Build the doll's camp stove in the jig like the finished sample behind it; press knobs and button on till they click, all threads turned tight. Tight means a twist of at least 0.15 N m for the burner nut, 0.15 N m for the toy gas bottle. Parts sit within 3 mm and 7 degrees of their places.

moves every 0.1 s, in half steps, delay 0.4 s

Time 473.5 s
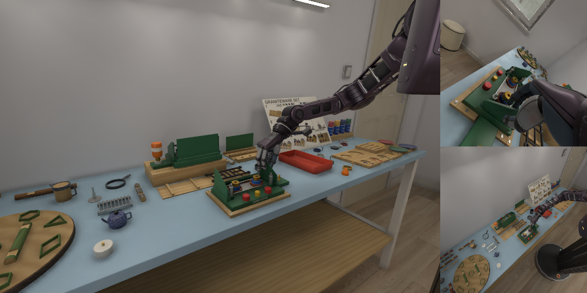C517 R541569421491599495412490454019t513523604i520556605m505556605r491534552l482532548e627513452

R499460556501532497500t500478500i500522500m500522500
R501478579501546497500
R501490594501556497500
R501494601502560496500
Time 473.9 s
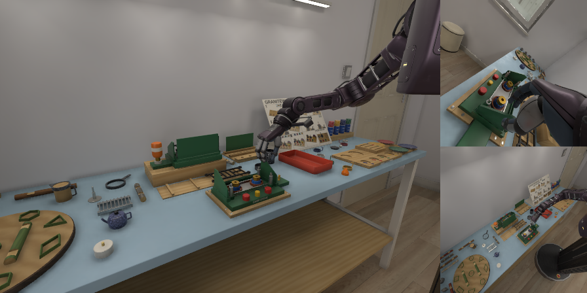C517 R541559423491600495411490456037t513515604i520564606m505564605r491534555l482532550e628508455

R499496602502560496500
R500496599502558496500
R501496587501550497500
R501496565501538497500
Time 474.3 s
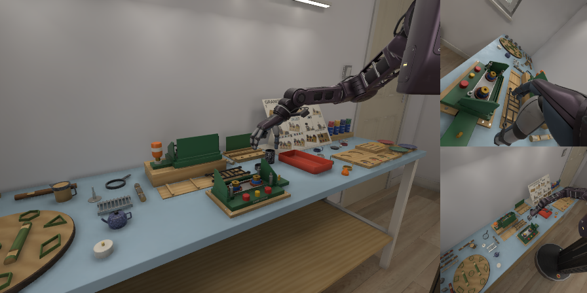C517 R541555435492600497402492479074t513496604i520583606m505583605r491534555l482532550e631506455

R500498539501524497500
hold
R499498503
hold
